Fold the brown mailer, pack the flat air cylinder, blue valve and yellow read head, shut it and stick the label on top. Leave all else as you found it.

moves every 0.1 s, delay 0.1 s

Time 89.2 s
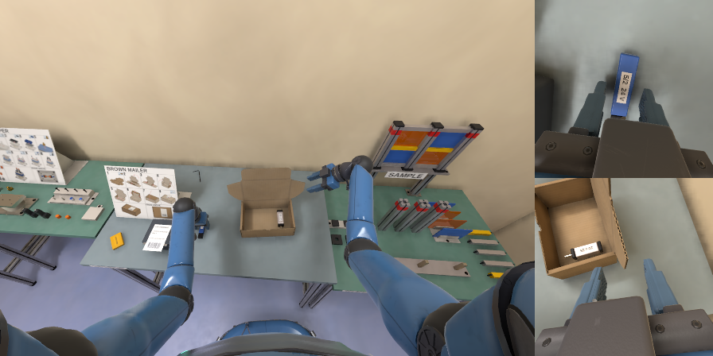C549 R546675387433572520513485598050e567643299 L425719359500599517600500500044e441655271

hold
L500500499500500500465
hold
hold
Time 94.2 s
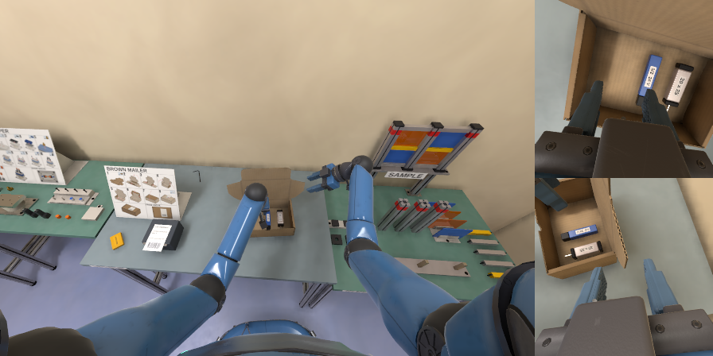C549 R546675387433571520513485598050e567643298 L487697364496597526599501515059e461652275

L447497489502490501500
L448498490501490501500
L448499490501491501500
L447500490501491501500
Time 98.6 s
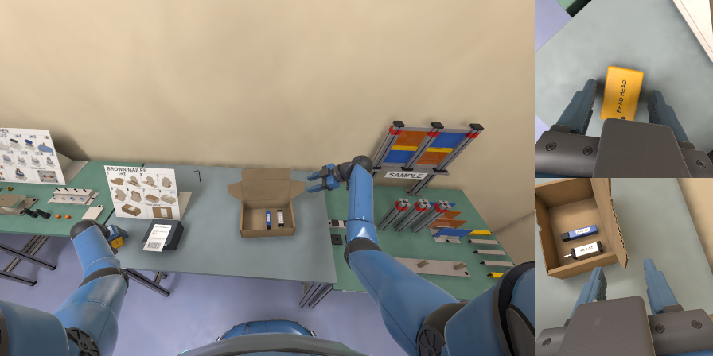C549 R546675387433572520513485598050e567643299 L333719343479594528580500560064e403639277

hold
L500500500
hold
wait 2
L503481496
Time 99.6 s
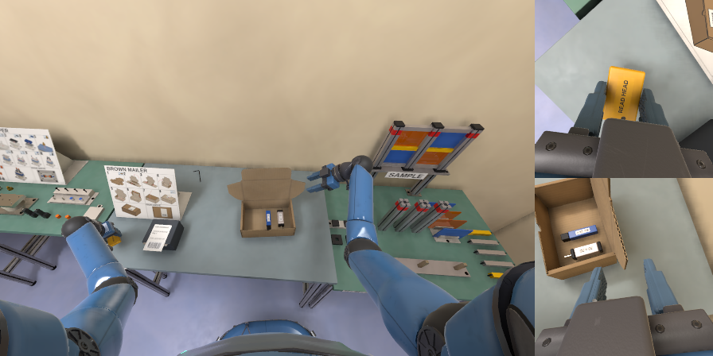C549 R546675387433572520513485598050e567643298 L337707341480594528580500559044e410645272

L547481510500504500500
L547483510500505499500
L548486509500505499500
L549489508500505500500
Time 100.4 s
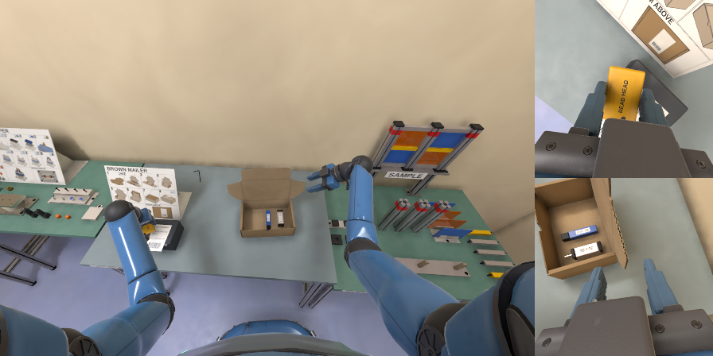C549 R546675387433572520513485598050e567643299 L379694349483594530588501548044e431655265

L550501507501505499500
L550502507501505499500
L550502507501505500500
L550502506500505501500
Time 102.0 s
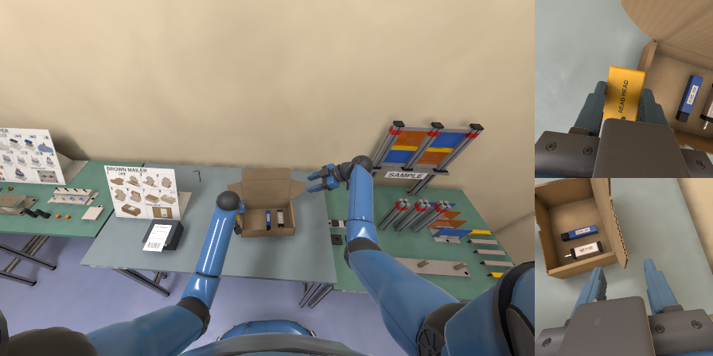C549 R546675387433572520513485598050e567643298 L468693364493592539599501515044e453656265

L546510509502508499500
L531508505501506499500
L511502502
hold
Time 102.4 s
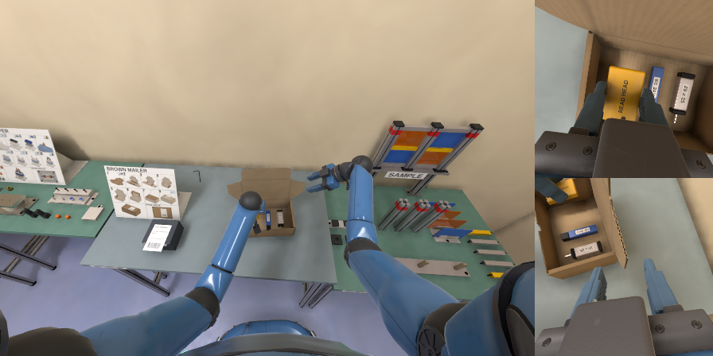C549 R546675387433572520513485598050e567643298 L486697367498591541600500505044e459654270

hold
L499500499
hold
hold
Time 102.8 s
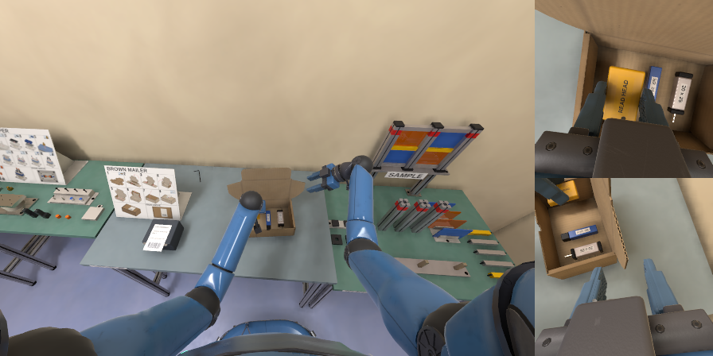C549 R546675387433572520513485598050e567643299 L487697367498591541600500504044e459654270

hold
hold
L500500499
hold
hold
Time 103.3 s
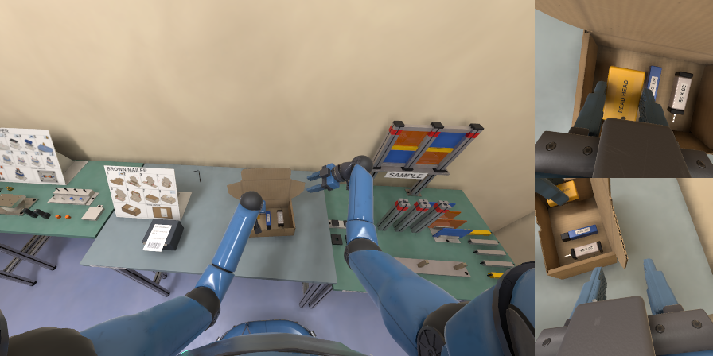C549 R546675387433572520513485598050e567643298 L487697367498591541600500505044e459654270

L499514502496500500500
L498529503493500500500
L499539502
L500543501
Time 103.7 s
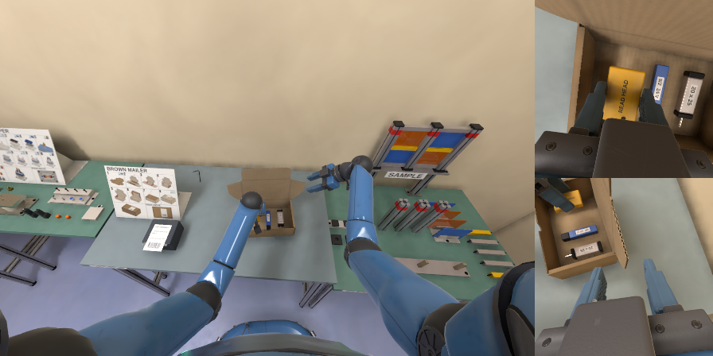C549 R546675387433572520513485598050e567643299 L486706368498594535600500504044e459653273

L499533499500500500500
L499518499500500500512
L500507499
hold
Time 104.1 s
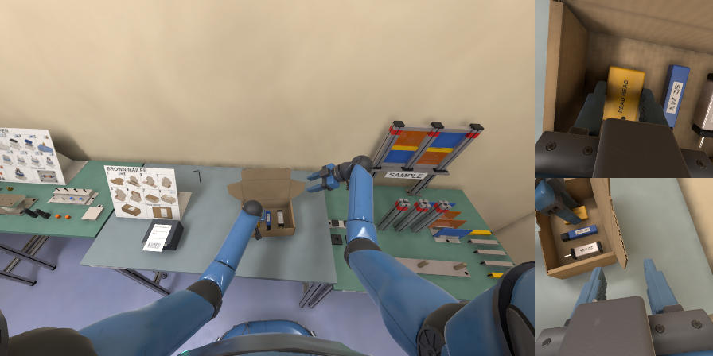C549 R546675387433572520513485598050e567643299 L486718368498594534600500505044e460653274

hold
hold
hold
hold
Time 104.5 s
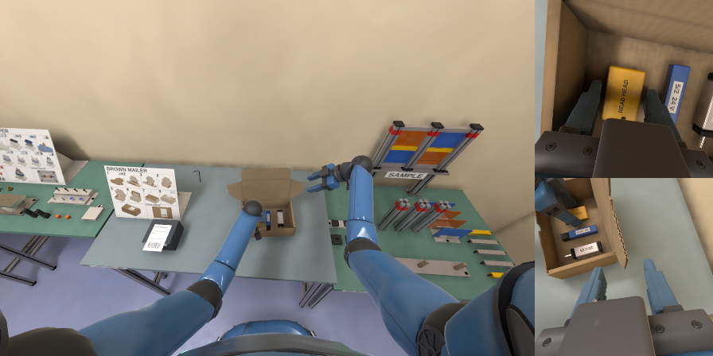C549 R546675387433572520513485598050e567643298 L486719368498594534600500505056e460653273

hold
hold
hold
L500499501
hold
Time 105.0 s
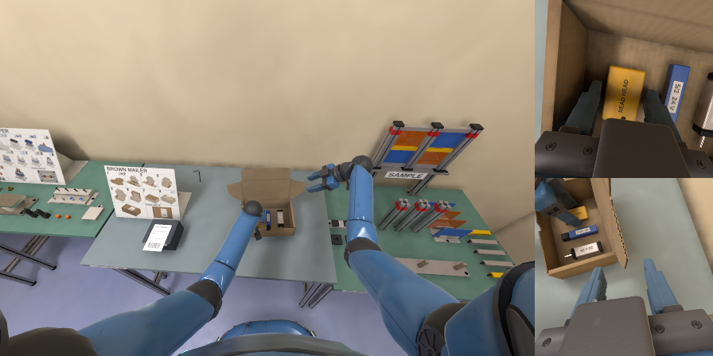C549 R546675387433572520513485598050e567643299 L486719368498594534600500505056e460653273

hold
hold
L500479499502500500500
L500459498504500500500
L500453497504500500500
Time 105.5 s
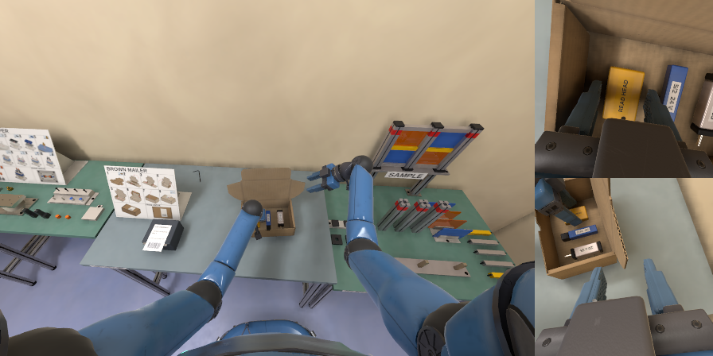C549 R546675387433572520513485598050e567643298 L486715368498593535600500505056e459653272

L498455497504501500494
L486463501505507500500
L472473505505514499500
L465478509505518499500
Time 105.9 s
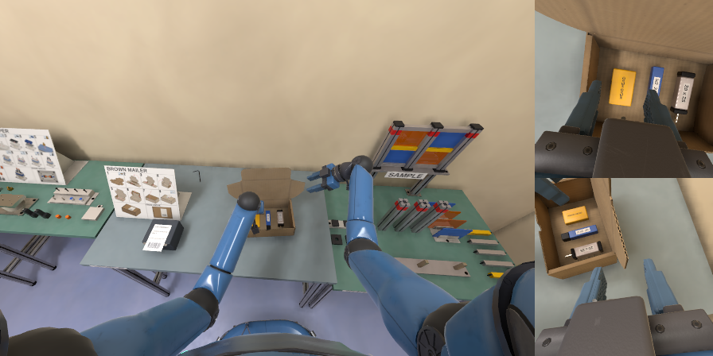C549 R546675387433571520513485598050e567643299 L484696368500591542600500500056e457655269

L462479510506518499500
L463480511506518499500
L466481512505518500500
L472483513505518500500
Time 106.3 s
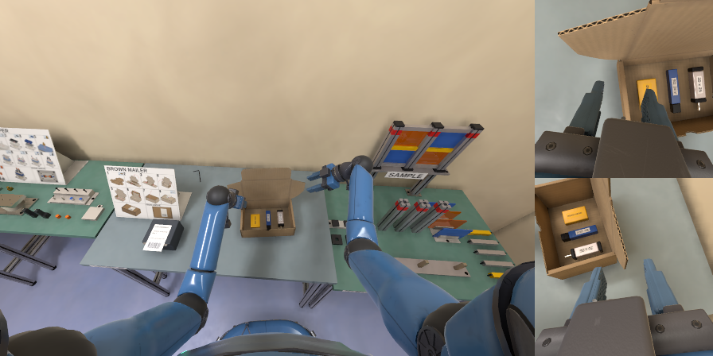C549 R546675387433572520513485598050e567643299 L468686372515587548596499472050e451656267

L478486513505518499500
L483489511505518499500
L488490509505518499500
L492493507505518499500
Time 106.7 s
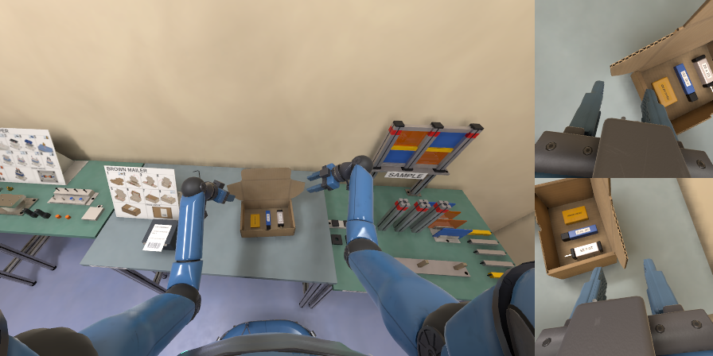C549 R546675387433572520513485598050e567643298 L457680377529583548585501447050e445654272

L494493507505518499500
L496494505505518499500
L498495504505518499500
L499496503505517499500
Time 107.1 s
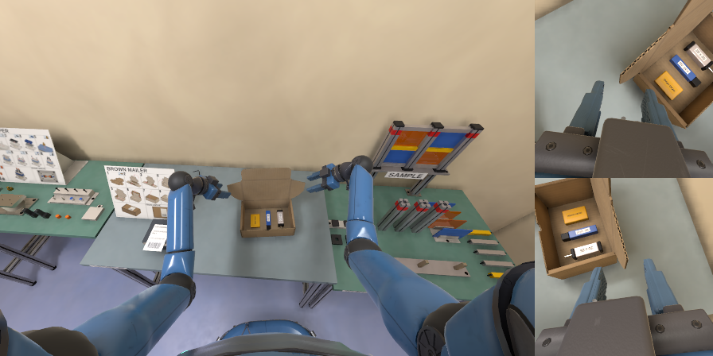C549 R546675387433572520513485598050e567643299 L454677380544578544566505425050e441651278

L499496503505517499500
L499496502505518499500
L499497500505518498500
L499497500505518498500
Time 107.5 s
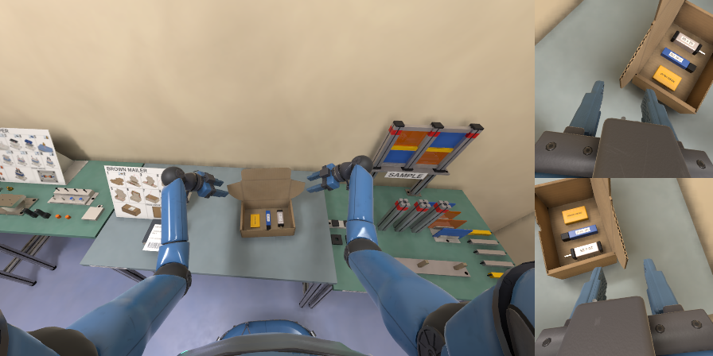C549 R546675387433572520513485598050e567643298 L454675382556575536543510411050e438648284

L499497500504517499500
L499498500502510500500
L500499499501503500500
hold
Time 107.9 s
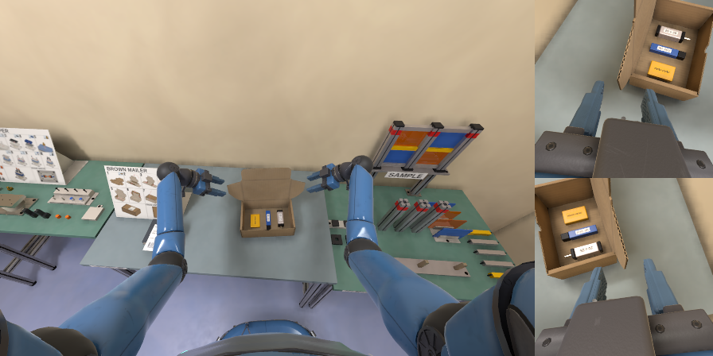C549 R546675387433572520513485598050e567643298 L454674382565572526522515404050e435644289

hold
R493507499497500500490 L507508502497500500490
R485515500495500500500 L515516504494500500500
R483518501494500499500 L517519504493499500500
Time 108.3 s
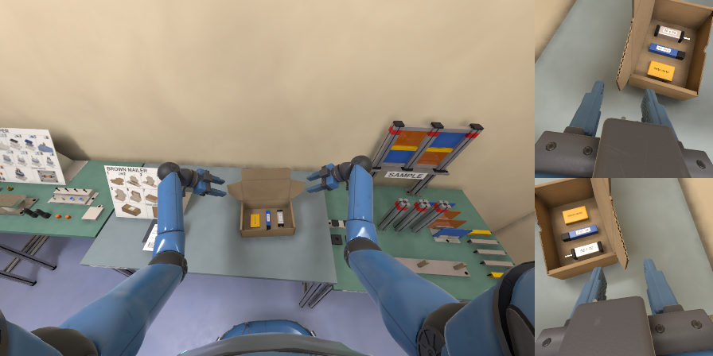C549 R545676387433572518513487598050e567642299 L455676382565572525522514403050e435644290

R485517500493500499500 L516518504494499500500
R491510500 L510510502496500500500
R497502500
hold
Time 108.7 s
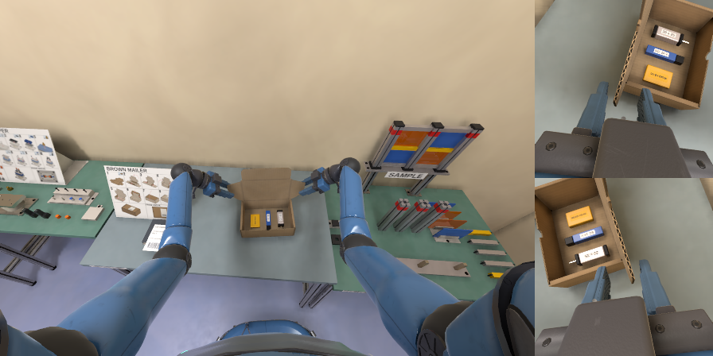C549 R538683387433574512512495599040e564641301 L461683383565574519522505403040e438642293

R500499498500500500460 L499499499501500500460
hold
L500500500
hold
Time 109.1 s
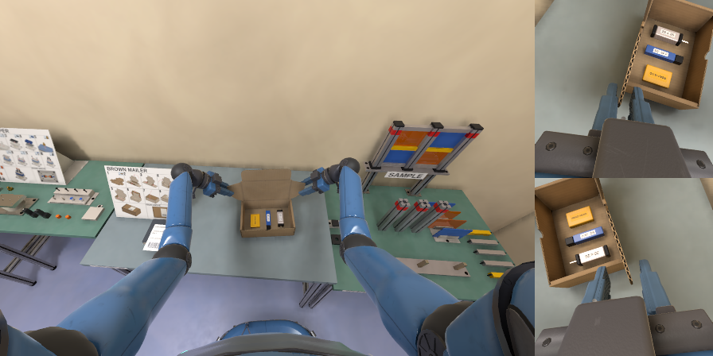C549 R538683387433574512512495599040e564641301 L461683384565574519522506403011e437642294

hold
L500500500500499500500
hold
hold
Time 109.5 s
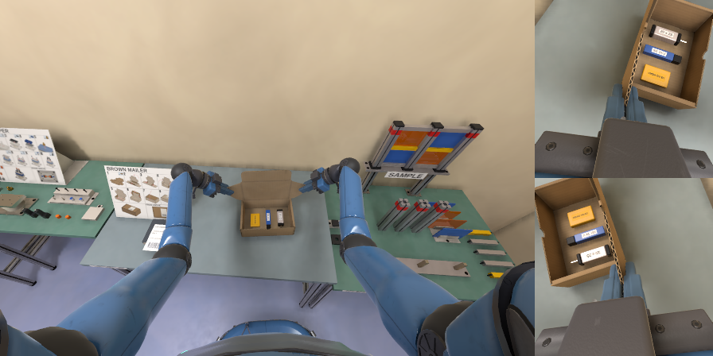C549 R538683387433574512512495599007e564641301 L461683383565574519522505403006e437642293

hold
hold
R499500495501508500500 L501500495501492500500
R499500489502516501500 L503501489501484499500
R498500484502519501500 L504501485502481499500
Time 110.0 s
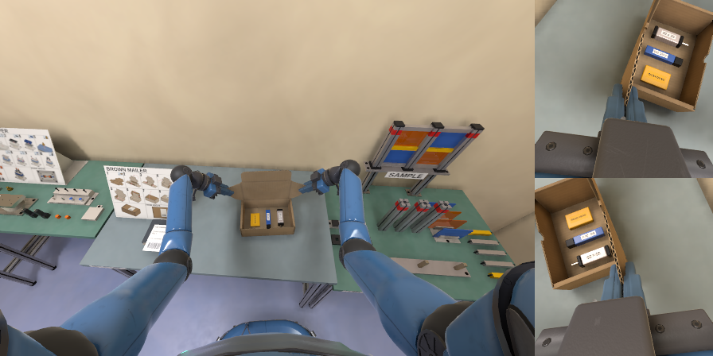C549 R538683385434573518520495598006e564643298 L461683381564573525531505405006e438644290

R497500485501519501500 L505501486502481499500
R496500488502519502500 L505501489502481499500
R495501492502518502500 L506501492502482498500
R494501493502518502500 L506502493502482498500
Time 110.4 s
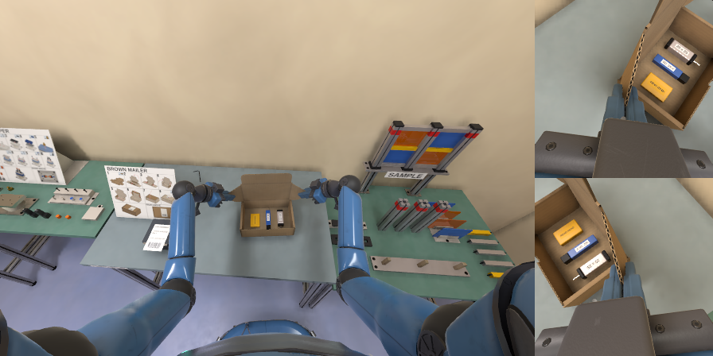C549 R537683380441571538548493587006e560653282 L463683377555571544557507418006e442653275

R494501493502519502500 L507502493502481498500
R493501493502519502500 L507501492502481498500
R493500493502518502500 L507501493502482498500
R493500493502518502500 L508501494502482498500
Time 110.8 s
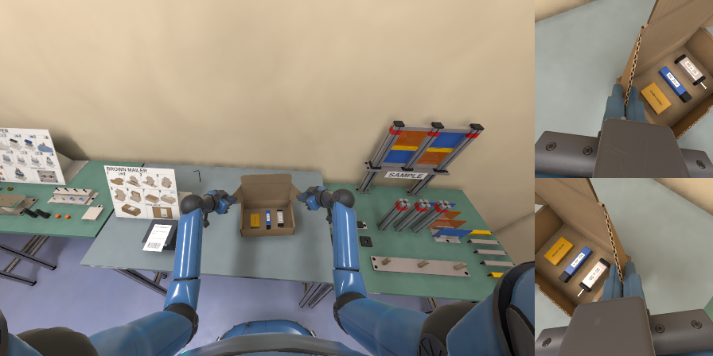C549 R535684377452568555571493570006e557657268 L465684374541568560578507438006e446658261

R493501494502519502500 L508501494502482497500
R493501494502519503500 L508502495502482497500
R493501494503518503500 L508502495503481497500
R492501495503518503500 L509502495503482497500
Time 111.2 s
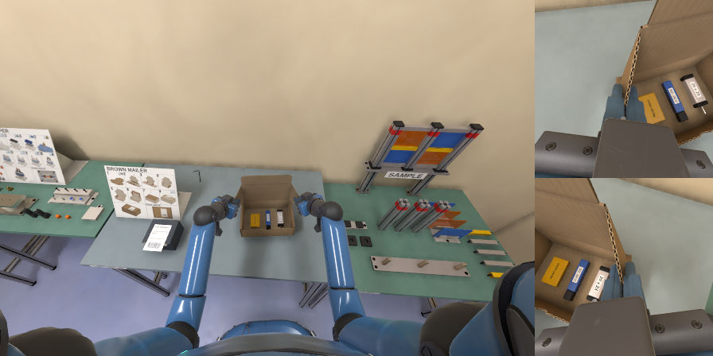C549 R532684374468565569588494547006e555660257 L468684371525565572593506463006e448659252

R492501495503518503500 L509502495503482497500
R492501496503518503500 L509502496503482497500
R492502496503518503500 L508502496503482497500
R492501497503518504500 L508502497503482497500
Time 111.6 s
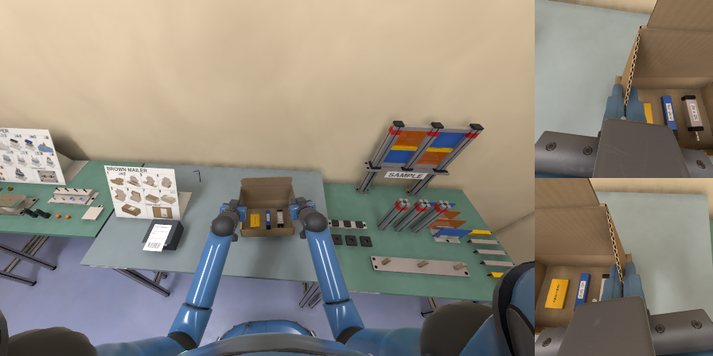C549 R529685372486561578598497520006e554660250 L472685370506561579600503491006e449660246

R493502497504517504500 L508503497504483496500
R495505495508513504500 L507506495508487497500
R497508492512508503500 L504509493512492499500
R499510490515503501500 L502511490515497500500
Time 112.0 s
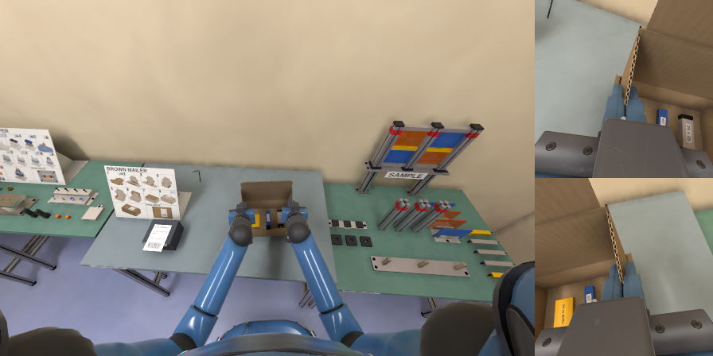C549 R527687370501552586600502497006e555660247 L475687368490552585599498514006e449660245

R501511490517500500500 L501512490517500501500
R501510492515497500500 L500511491515503502500
R502509494513496499500 L498510493512504503500
R502508495511496498500 L498509495510504503500
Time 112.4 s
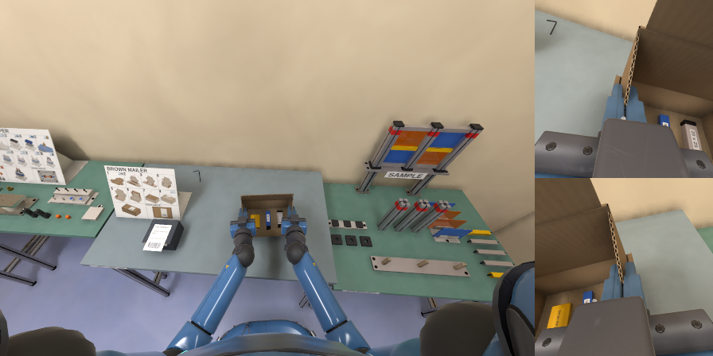C549 R527691367500530595600503499006e558660239 L475691364490530595599497512006e446660239

R500505496 L500506497506503501500
hold
R500500500500500500500
hold
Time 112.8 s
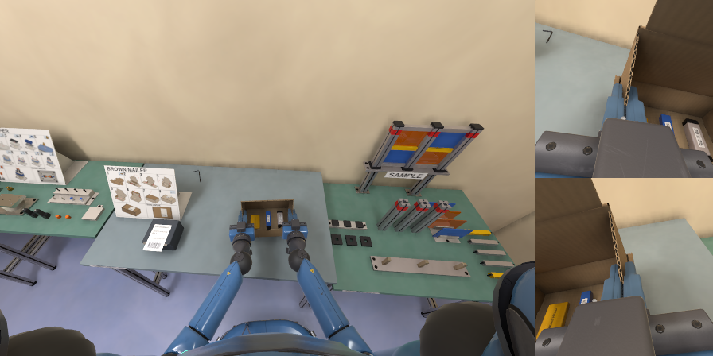C549 R527693366497522597600502502006e559660237 L475693363493522597600498508006e445660236

hold
R500500500500500500514
hold
hold
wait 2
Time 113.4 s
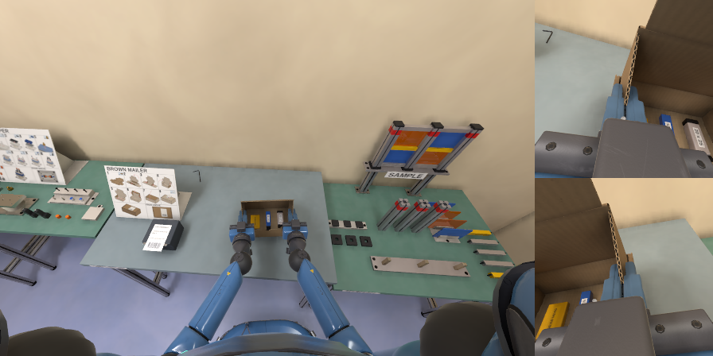C549 R527693366497522597600502502013e559660237 L475693363493522597600498508006e445660236

hold
R500499495
R501494477
R500488462499500499500
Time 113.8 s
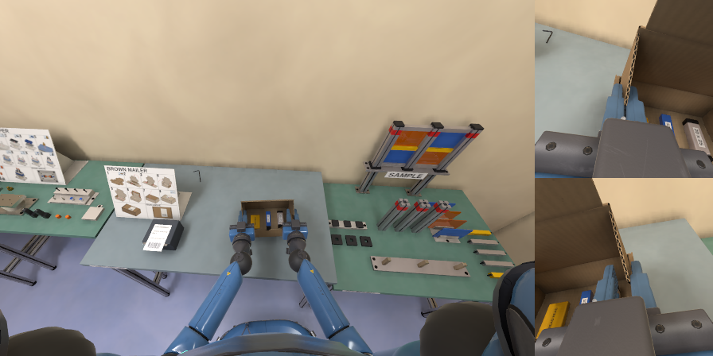C549 R527693365497522597600502502020e559659236 L475693363493522597600498508006e445660236

R494481470496498496500
R487476485493495492500
R483472492491493490500
R480469492490493488500
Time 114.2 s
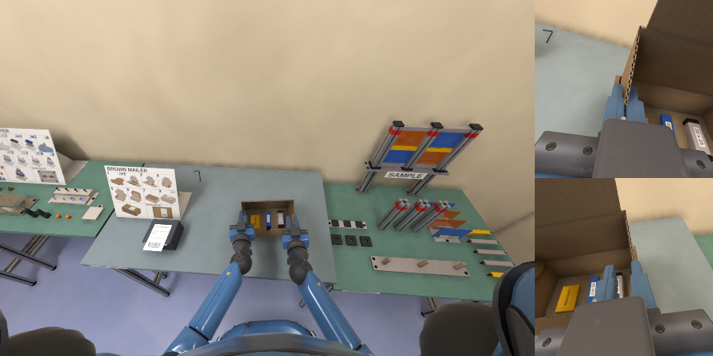C549 R524685353495528596600496506020e565658228 L475693363493522597600498508006e445660237

R478467491490492487500
R478467490489492487500
R479467491489492488500
R478468493489492488500
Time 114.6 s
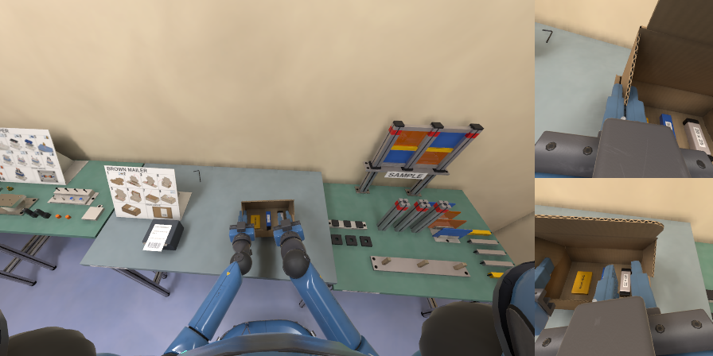C549 R515671348491544589596479520020e565658231 L475693363493522597600498508006e445660236

R476471501489492487500
R472477513489492487500
R471481522489493487540
R472482526489493487540
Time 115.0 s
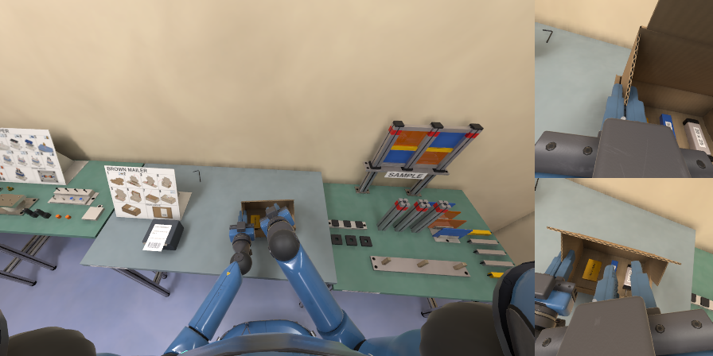C549 R504658349491560579587466536020e554660247 L475693363493522597600498508006e445660236

R473482526489492488540
R475482527489492488540
R481486521492485482532
R491493510497472473500
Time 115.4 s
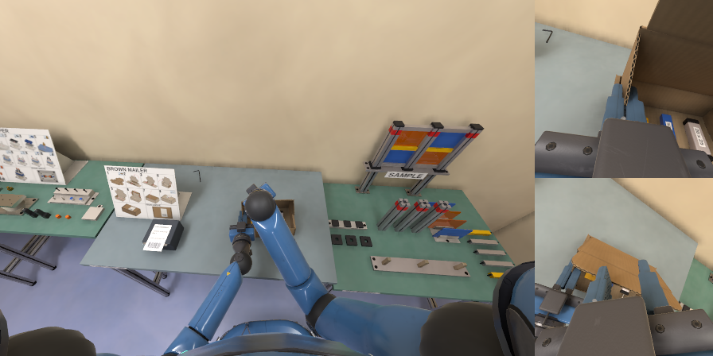C549 R492651360495574567574458552044e535655270 L475693363493522597600498508006e445660236

R499498501501462467500
R501499499502459466500
R501505504501468474500
R500514512501485487500
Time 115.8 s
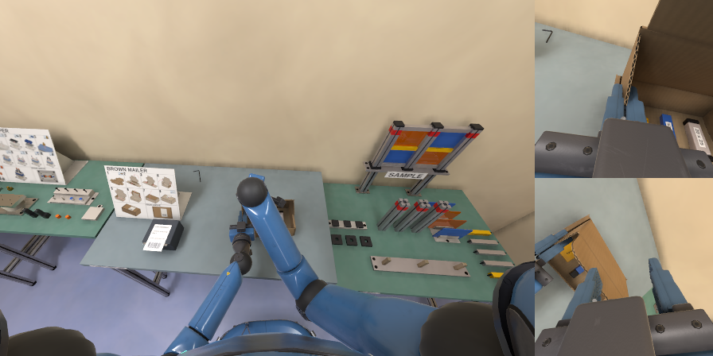C549 R490649362496577564513437576062e532652275 L475693363493522597600498508006e445660236

R499518510499497497500
R500516497497500500500
R501516488495500500500
R501520485492500500500
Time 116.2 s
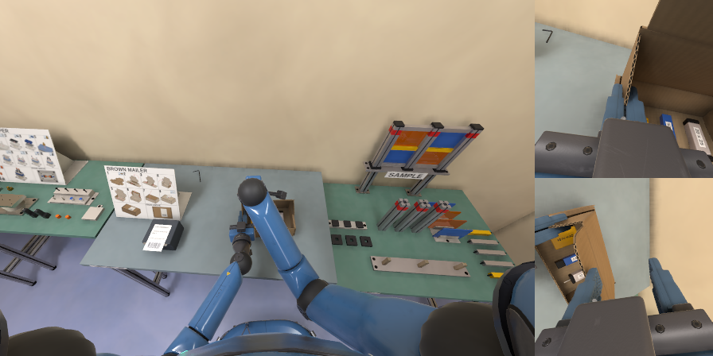C549 R490655364497578562496438578062e533653274 L475693363493522597600498508006e445660236

R501526488488500500500
R501532493486500499500 L500499501
R501534499486501499500
R500533506485501499500
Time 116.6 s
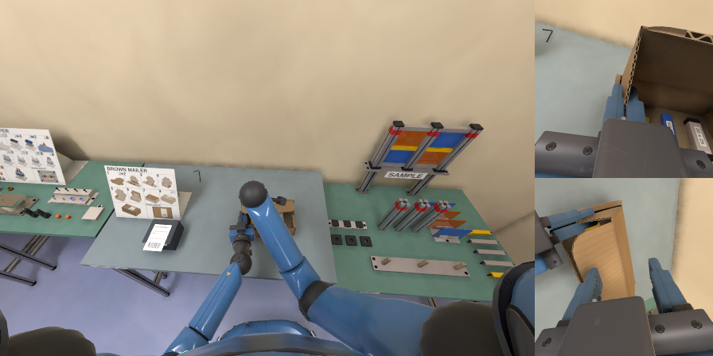C549 R490666360497587549495451587062e533653275 L475693363493522597600498508006e445660237

R500530512484500499500
R500526517485500499500
R500518515489500500500
R500508507495500500500
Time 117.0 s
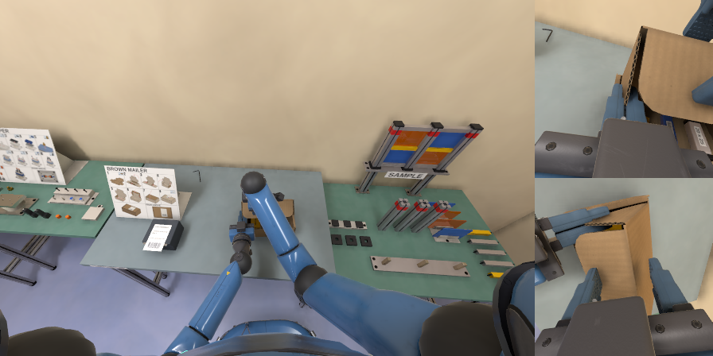C549 R490679364499596527495473596062e531648284 L475693363493523597600498508006e445660237

hold
R500500500
R500500501501500500466
hold
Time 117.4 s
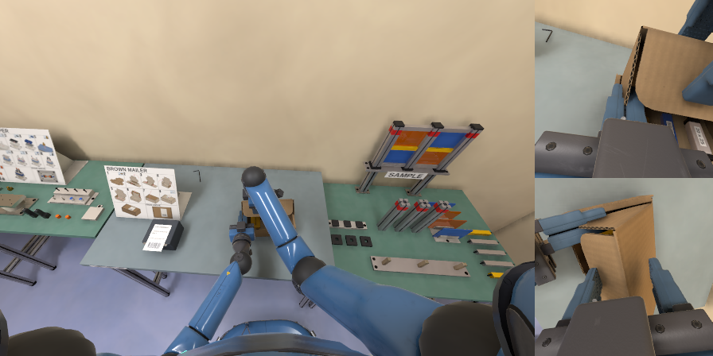C549 R490680365499598522495478597062e530646287 L475693363493523597600498508006e445660236

hold
hold
hold
hold
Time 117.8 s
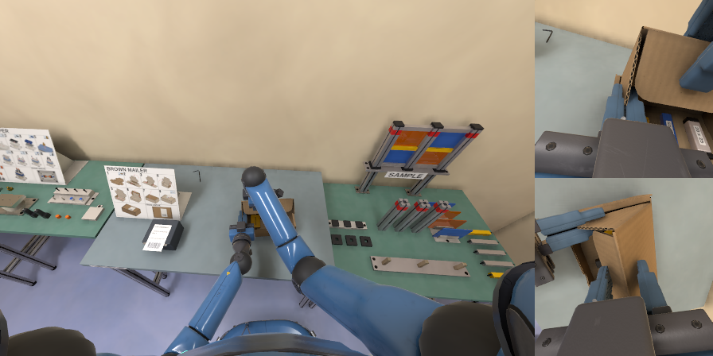C549 R490680366499597522494478597031e530646287 L475693363493522597600498508006e445660236

hold
hold
L500500500500500500510
L500500500500500500508
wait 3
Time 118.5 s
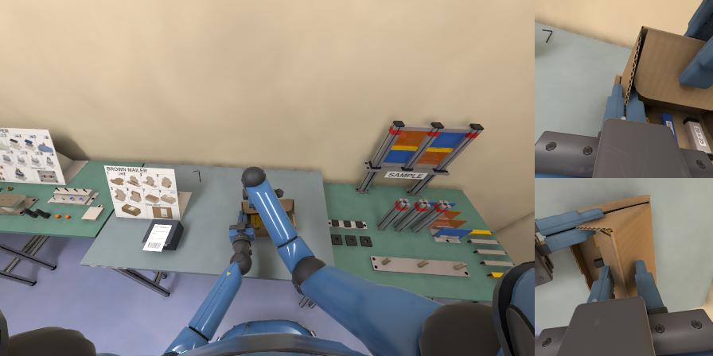C549 R490681366499597523494477597030e530647287 L475693363493522597600498508007e445660236

R500500499
L501497490496499500500
L503493473490499500500
R500501498502500500500 L497490464485500499500
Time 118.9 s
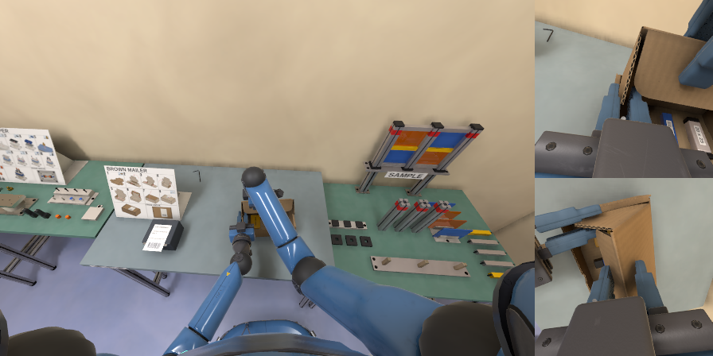C549 R490681365499597523494477597030e530647287 L475693361492525597600498509014e445660235

R501504496506500501500 L482488468482500499500
R501507494508499501500 L471485478485501499500
R502508494509499500500 L467481489
R502510494511499500505 L466478496
